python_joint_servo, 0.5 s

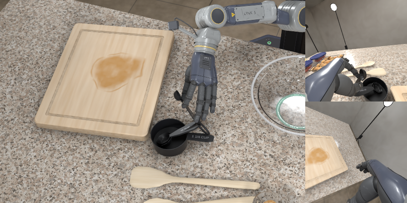R joints 6 100 -65 67 57 -97 53, 592 2 346, 0 0 -100, 100 0 0, 96, tips 15 -12 123, 21 106 124, 4 106 125, -13 107 122, -28 104 102. L joints 49 49 -45 75 -11 -69 80, 631 521 145, 51 17 -85, -21 -93 -31, 50, tips 19 -35 125, 21 -62 126, 4 -139 114, -15 -134 108, -36 -120 89. Torso joints 636. Camera 905 1315 1264, -14 -59 -80, -93 36 -11
right.servo_j([0.112, 1.752, -1.128, 1.174, 1.001, -1.697, 0.927])
right.gripper.move(0.096)
right.move_thumb(0.015, -0.012, 0.123)
right.move_index(0.021, 0.106, 0.124)
right.move_middle(0.004, 0.106, 0.125)
right.move_ring(-0.013, 0.107, 0.122)
right.move_little(-0.028, 0.104, 0.102)
left.servo_j([0.861, 0.850, -0.783, 1.310, -0.196, -1.203, 1.404])
left.gripper.move(0.050)
left.move_thumb(0.019, -0.035, 0.125)
left.move_index(0.021, -0.062, 0.126)
left.move_middle(0.004, -0.139, 0.114)
left.move_ring(-0.015, -0.134, 0.108)
left.move_little(-0.036, -0.120, 0.089)
torso.move(0.636)

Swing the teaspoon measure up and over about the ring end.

left.servo_j([0.833, 0.879, -0.785, 1.275, -0.199, -1.240, 1.395])
left.gripper.move(0.035)
left.move_thumb(0.019, -0.040, 0.123)
left.move_index(0.020, -0.056, 0.125)
left.move_ring(-0.015, -0.133, 0.109)
